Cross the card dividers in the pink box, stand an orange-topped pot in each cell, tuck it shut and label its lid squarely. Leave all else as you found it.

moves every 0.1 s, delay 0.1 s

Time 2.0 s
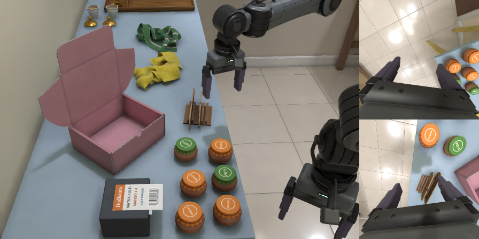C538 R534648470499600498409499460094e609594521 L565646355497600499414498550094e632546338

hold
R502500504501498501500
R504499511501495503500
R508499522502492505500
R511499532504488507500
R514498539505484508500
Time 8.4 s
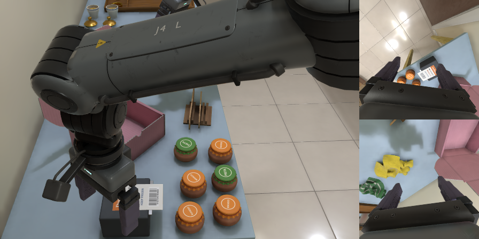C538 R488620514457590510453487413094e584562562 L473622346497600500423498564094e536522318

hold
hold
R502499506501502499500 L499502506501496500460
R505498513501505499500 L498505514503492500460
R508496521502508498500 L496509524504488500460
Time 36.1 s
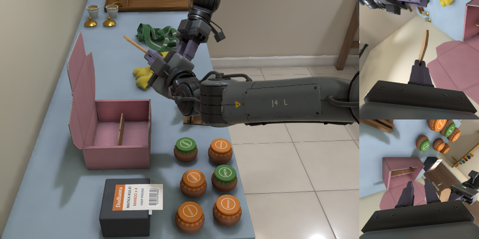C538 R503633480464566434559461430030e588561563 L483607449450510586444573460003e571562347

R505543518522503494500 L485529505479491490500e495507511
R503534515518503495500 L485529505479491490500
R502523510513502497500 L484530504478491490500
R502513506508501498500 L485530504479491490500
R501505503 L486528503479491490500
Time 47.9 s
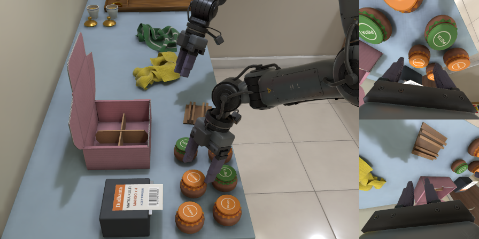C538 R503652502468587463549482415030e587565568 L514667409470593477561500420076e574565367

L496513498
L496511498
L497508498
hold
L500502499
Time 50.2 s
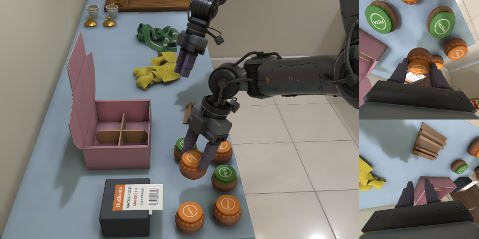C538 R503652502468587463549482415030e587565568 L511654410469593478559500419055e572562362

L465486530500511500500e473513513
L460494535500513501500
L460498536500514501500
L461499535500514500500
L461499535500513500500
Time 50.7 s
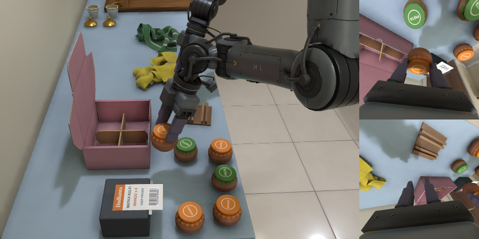C538 R503652502468587463549482415030e587565568 L491648427465592485539500408055e559568368

L461499535500513500500
L461499535501513500500
L462499535501514500500
L462499535500514500500
L461499535500513500500
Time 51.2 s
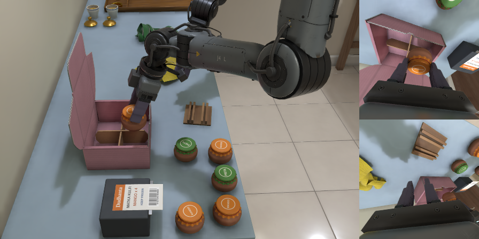C538 R503652502468587463549482415030e587565568 L469648446463593495514500401055e550574384

L462499535500513500500
L466498532501512501500
L470498527501510501500
L478499519500508500500
L486499512500505500500
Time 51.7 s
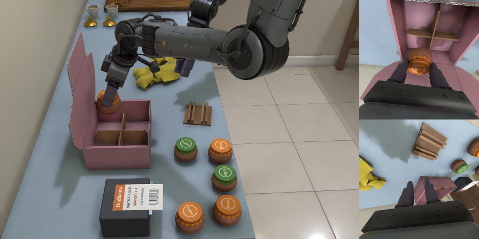C538 R503652502468587463549482415030e587565568 L450648463462592503491500400055e537575401

L494499506
hold
hold
hold
hold
L500507500
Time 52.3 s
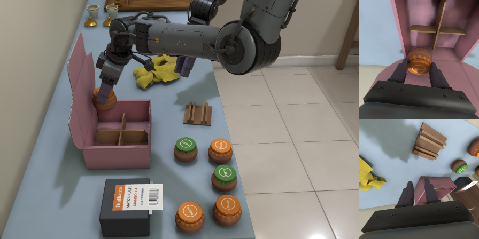C538 R503652502468587463549482415030e587565568 L448647466462592505489500401055e534575404

L500516500
L500525500500501500500e494498505
L500531500
L500533499
L501531500
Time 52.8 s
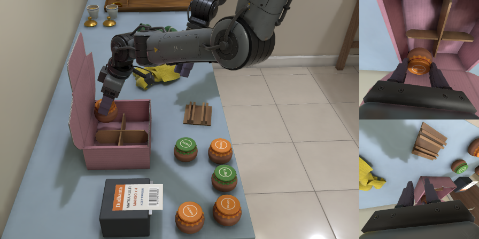C538 R503652502468587463549482415030e587565568 L448660466462593505488500401055e531574407

L501524501
L500517500
L500512500
L500510500500500500510
L500506500500500500508
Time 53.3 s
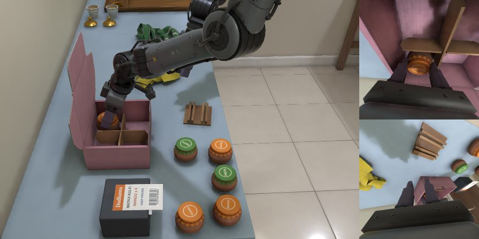C538 R503652502468587463549482415030e587565568 L448672466462593505488500401055e528573414

hold
hold
hold
hold
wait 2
L501492500
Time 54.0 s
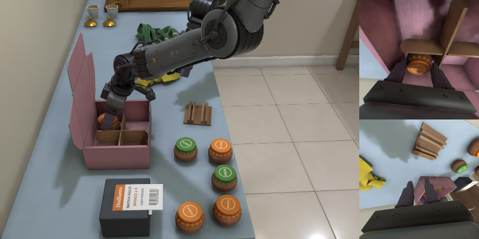C538 R503652502468587463549482415030e587565568 L448672466462592505488500401063e527572415

L501483500
L501473500
L503466499500500500513
L512467496500499500500
L523474492500498500500
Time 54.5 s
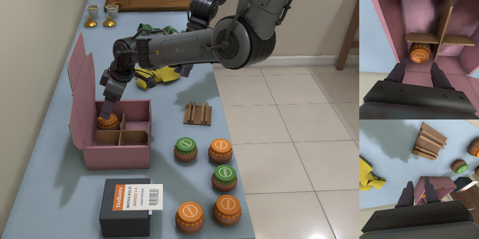C538 R503652502468587463549482415030e587565568 L449659465462592505488500401063e532574408

L536487489500498500500
L545498486500498500500e526502469
L550502485500497500500
L550502484499497500500
L549503485500497500500
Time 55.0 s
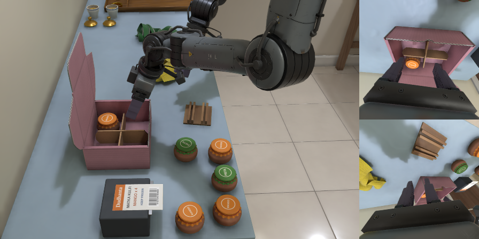C538 R503652502468587463549482415030e587565568 L472654458462592503493500400076e546576393

L549503485500497500500
L549502485500497500500
L549502485500497500500
L549502484
L548502484499498500500e514492482
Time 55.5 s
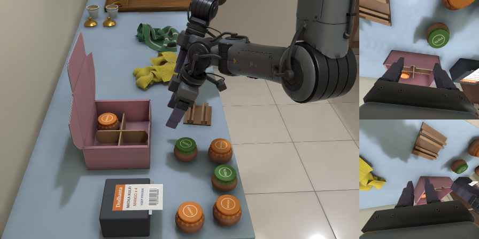C538 R503652502468587463549482415030e587565568 L500655450462592501498501400076e558573379

L548502484499497500500e514493486
L548502485500497500500e517493488
L549503485500497500500e520493490
L546504485500497500500e520493493
L536512489500498500500e516495497
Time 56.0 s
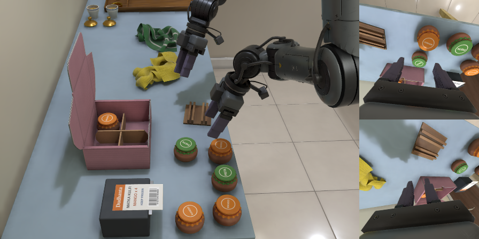C538 R503652502468587463549482415030e587565568 L527656441462592499503500400076e567568371

L523520492e510498502
L510520496500499500500e504501505
L502516499
L498509500
hold
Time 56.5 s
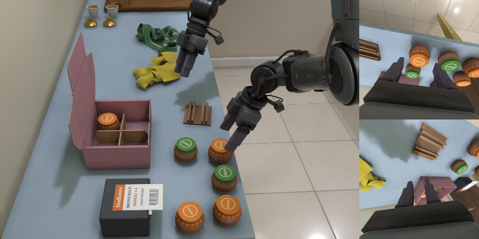C538 R503652502468587463549482415030e587565568 L535665439462592498505500400076e572567371

hold
L500500500
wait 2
L499505500
L497510500
L496512500
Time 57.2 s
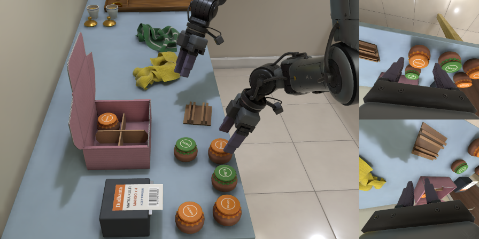C538 R503652502468587463549482415030e587565568 L535667438462592498505500400076e572568372

L496513500
L496512500
L496508500
L498504500
hold
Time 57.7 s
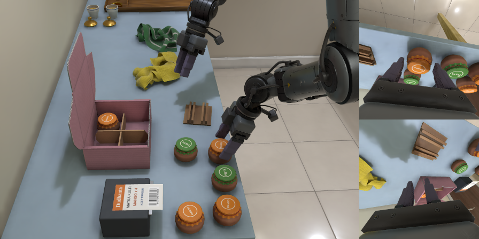C538 R503652502468587463549482415030e587565568 L532673438462592498505500400076e571569374

hold
L500500500500500500475
hold
L500501500
hold
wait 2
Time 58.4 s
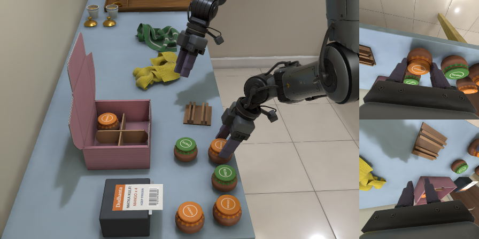C538 R503652502468587463549482415030e587565568 L532673438462592498505500400056e571569375

hold
hold
L500492500
L500483500
L500471500
L499461500e498494486
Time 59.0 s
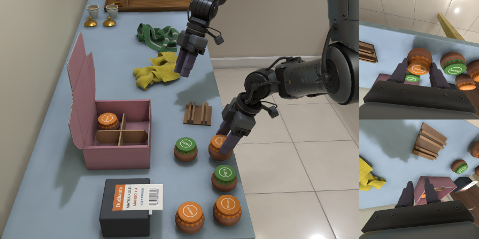C538 R503652502468587463549482415030e587565568 L532668438462592498505500400055e571568373

L494456500e494495487
L484457500500501501500
L469470502500502501500
L456485503500502500500
L449493503500502500500
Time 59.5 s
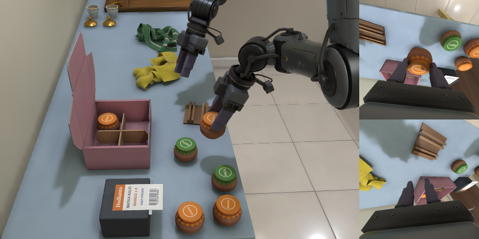C538 R504652502468587463549482415030e587565568 L523649439462592499503500400055e568566367

L449497502500503501500
L450499502500503501500
L449499502500503500500
L448499502500503500500e489505509
L449499502500503500500e489507514
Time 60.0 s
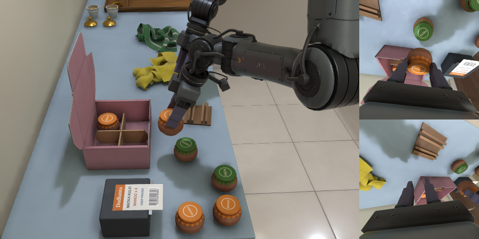C538 R503652502468587463549482415030e587565568 L494648440462592501498500400055e559568368

L450498502500503500500
L450498503500503501500
L450499502500503501500
L450498502
L454498502501502500500
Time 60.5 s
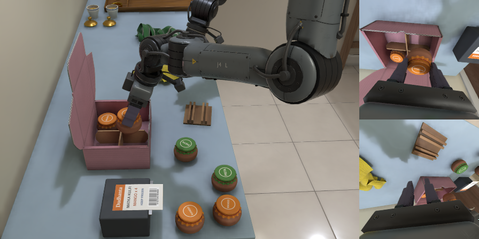C538 R503652502468587463549482415030e587565568 L466648441462592503492500400055e552573379

L460498502500502500500
L472498501500502500500
L482498501
L492499500
L497499500500500501500
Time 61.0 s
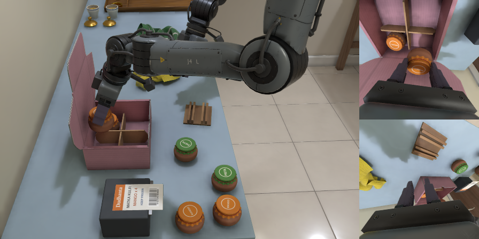C538 R503652502468587463549482415030e587565568 L449648442462593504490500401055e543575389

hold
hold
hold
L500507500
L500516500
L500524500
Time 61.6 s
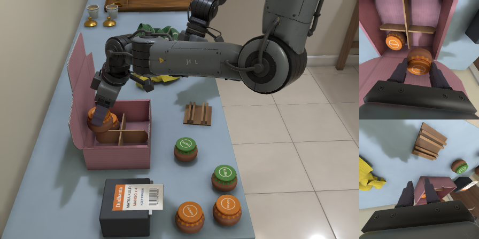C538 R503652502468587463549482415030e587565568 L449649442462592504489500401055e542575389

L500530499
L500532498
L501531499
L500524500
L500517500e491499505
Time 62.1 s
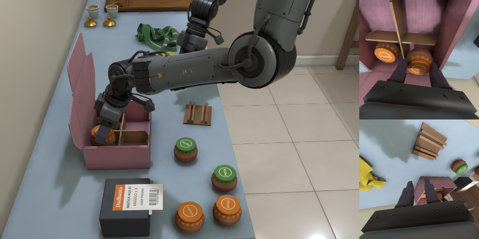C538 R503652502468587463549482415030e587565568 L449666441462592504490500401055e538575394

L500512499
L500509499500500500510
L501506501500500500507
hold
hold
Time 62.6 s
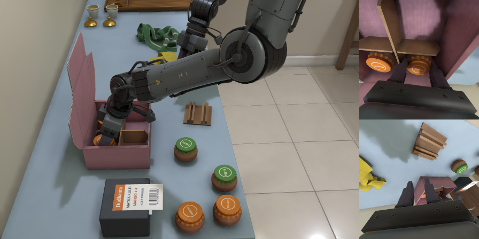C538 R503652502468587463549482415030e587565568 L449673441462592504489500401055e535574397

hold
hold
hold
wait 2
L500492499
L501483500
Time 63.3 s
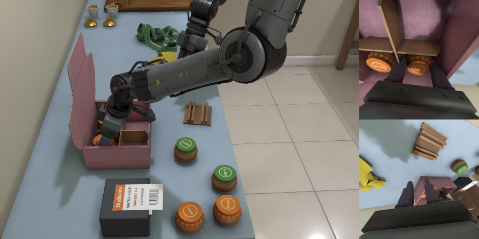C538 R503652502468587463549482415030e587565568 L449672441462592504490500401062e535574397

L501472500
L503465499500500500514
L510467491500496500500
L520475482500491500500
L531488473500487500500
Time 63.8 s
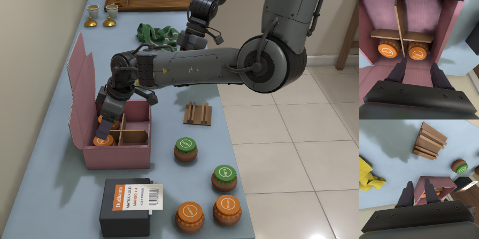C538 R503652502468587463549482415030e587565568 L452656439461592502494500400062e542575389

L537498466500484500500
L540502463500482500500
L539503463499482500500e528491476
L539503464499482500500e526490477
L539502464500482501500
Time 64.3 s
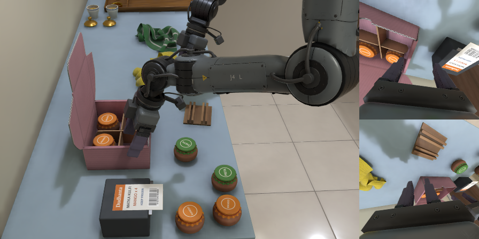C538 R503652502468587463549482415030e587565568 L473655420463592490525500403076e559572377

L540502464500482500500
L540502464499483500500
L540502464499483500500
L540502464500482500500
L540503465500482500500e528484491
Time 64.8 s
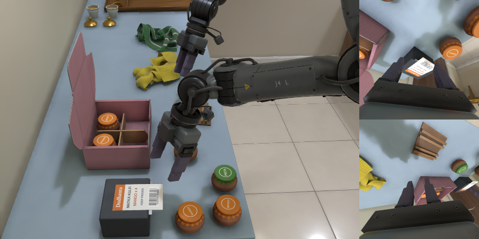C538 R503652502468587463549482415030e587565568 L496656400468592478556500417076e576565368

L537504466499484501500
L528512471499487501500
L519520479500491500500
L508520489500495499500
L501516495
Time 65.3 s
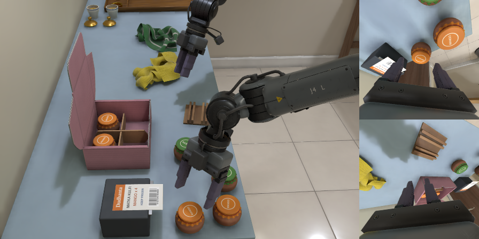C538 R503652502468587463549482415030e587565567 L511662385474592471575500434076e588559367

L499509499
hold
hold
L500500500
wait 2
L499505499
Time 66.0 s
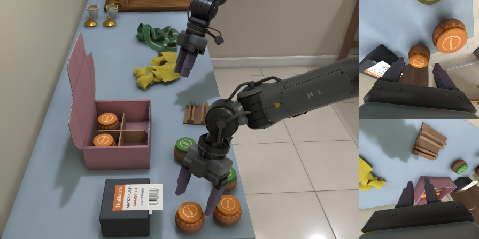C538 R503652502468587463549482415030e587565568 L511666384474592470575500434076e588560369

L498510498
L496512497
L496513497
L497511497
L498508498
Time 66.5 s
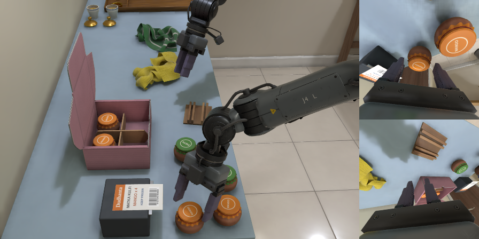C538 R503652502468587463549482415030e587565568 L510671383474592470575500434076e586562371

L499505498
hold
L500500500
L500499500500500500474
L500500500
hold
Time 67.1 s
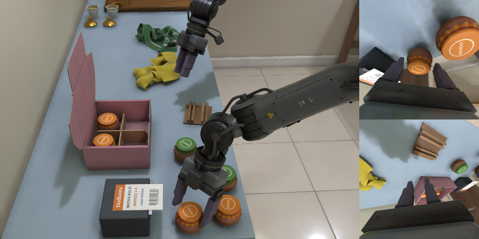C538 R503652502468587463549482415030e587565568 L509673382474592470575500434076e585563372

hold
hold
hold
hold
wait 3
L500492500
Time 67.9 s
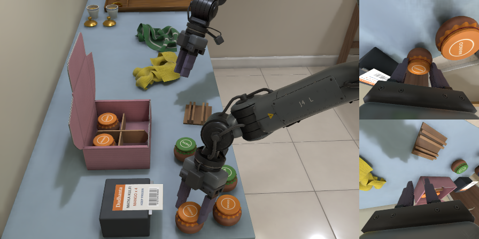C538 R503652502468587463549482415030e587565568 L509673382474592470575500434055e585563372

L500481500e505493489
L499469500e508488484
L499459502e510485482
L496455510500503501500
L491458520500507501500
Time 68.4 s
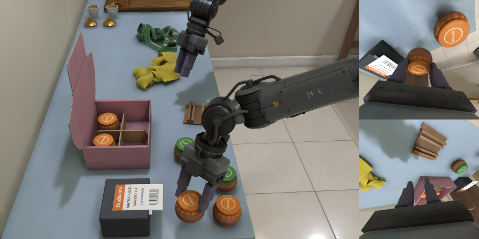C538 R503652502468587463549482415030e587565568 L509660382474592470575500434055e588558366

L483472534500511500500
L477488544500514500500
L475497549500516500500
L476499550500517500500e465519512
L476499550500517500500e466518514
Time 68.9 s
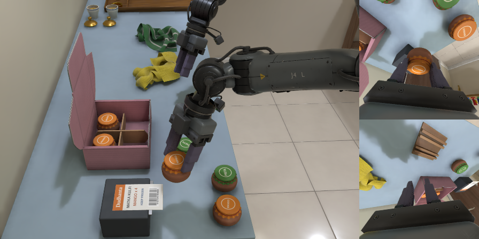C538 R503652502468587463549482415030e587565568 L500648402468592477559500419055e578562364

L475499550500517500500e470516518
L476499550500516500500e472515521
L477499550500516500500e474513523
L477499550500516500500e476512524
L476499550501517500500e478510526
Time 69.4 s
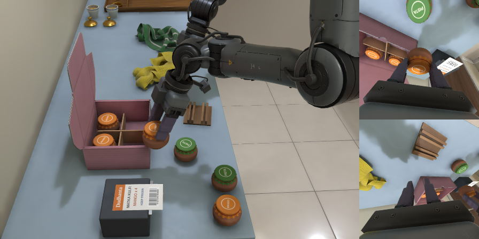C538 R503652502468587463549482415030e587565568 L486648430462592488530499405055e561571374

L476499550501517500500
L477499549500516500500
L479499546500515500500
L482498540501513501500
L487499529501510500500
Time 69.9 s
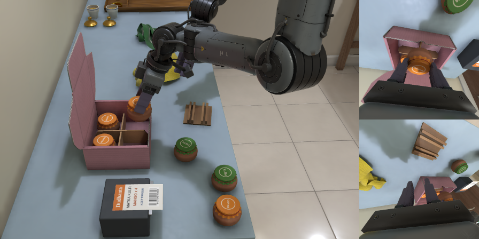C538 R503652502468587463549483415030e587565568 L473648457461592500499499400055e549575390

L492499518500506500500
L496499508500503500500
L499499503
hold
hold
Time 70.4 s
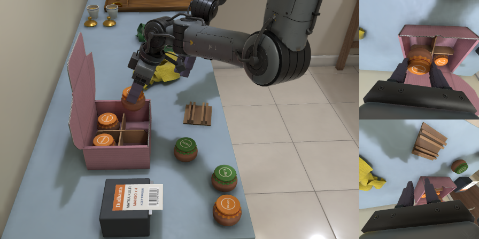C538 R503652502468587463549482415030e587565568 L469648466461592505488500401055e545576397

hold
L501507499
L501516500
L501525501
L500531501
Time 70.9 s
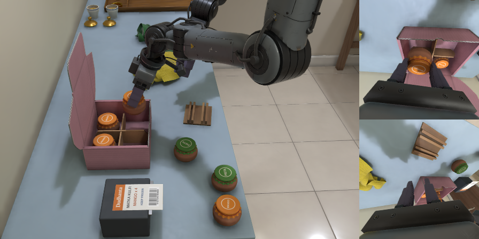C538 R503652502468587463549482415030e587565568 L469653466461592504488500401055e546576398

L500532501
L500531501
L500524500
L500516500
L500512500
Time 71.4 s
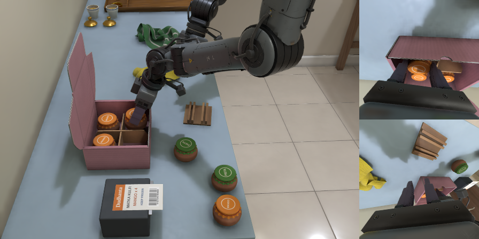C538 R503652502468587463549482415030e587565568 L469669467461592505488500401055e545576405

L500510500500500500510
L500506500500500500508
hold
hold
hold
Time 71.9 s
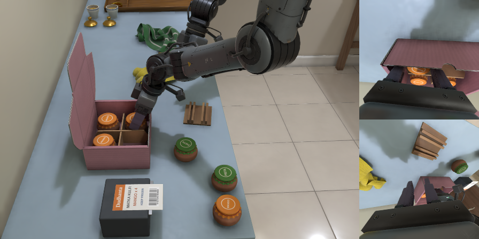C538 R503652502468587463549482415030e587565568 L469672467461592505488500401063e543576408

hold
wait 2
L501492500
L501482500
L501472500e504501483
L502465498500499500513e504500480
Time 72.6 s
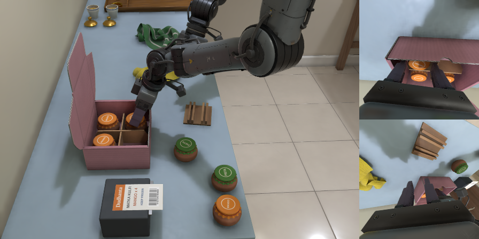C538 R503652502468587463549482415030e587565568 L470667467461592505488500401063e545576406

L509467489500495500500
L519475478500489500500
L527488467500483500500
L532498460500480500500
L535502457499478500500
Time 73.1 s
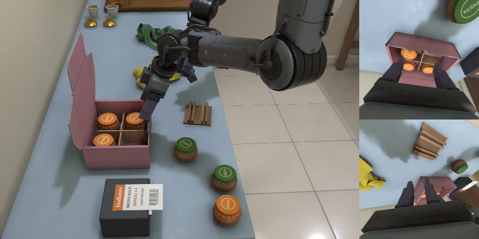C538 R503652502468587463549482415030e587565568 L479654455461592497508501400076e551576393

L535503457499478500500
L534503457500478500500
L535502456500478500500
L535502457499478500500e521493484
L535502458499478500500e521492485
